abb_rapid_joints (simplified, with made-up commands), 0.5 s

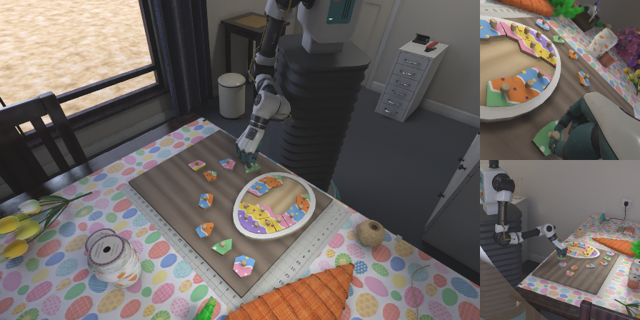R joints -14 11 111 -16 -71 49, 353 -344 41, 0 0 -100, 75 -67 0, 1, tips 15 35 125, 16 60 125, 6 44 74, -10 40 65, -21 39 59. Torso joints 395. Base. Camera 1073 -476 723, -73 9 -67, 12 99 0
MoveAbsJ [-13.8,11.1,111.3,-16.3,-70.8,48.9], v10, fine, tool0;
g_MoveTo 1.5;
Set_thumb [15.2,35.2,124.6];
Set_index [15.7,59.7,125.3];
Set_middle [6.2,43.7,73.6];
Set_ring [-10.1,40.1,65.3];
Set_little [-21.2,39.1,59.0];
Set_torso [394.9];
Set_base [0.0,0.0,0.0];

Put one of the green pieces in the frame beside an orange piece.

MoveAbsJ [-11.4,12.5,119.2,-8.7,-76.1,35.9], v150, fine, tool0;
g_MoveTo 0.0;
Set_thumb [15.2,39.2,123.6];
Set_index [15.7,55.7,124.3];
Set_middle [6.2,43.7,69.3];
Set_ring [-10.1,41.1,62.0];
Set_little [-21.3,39.5,55.9];
Set_base [0.1,0.0,0.0];
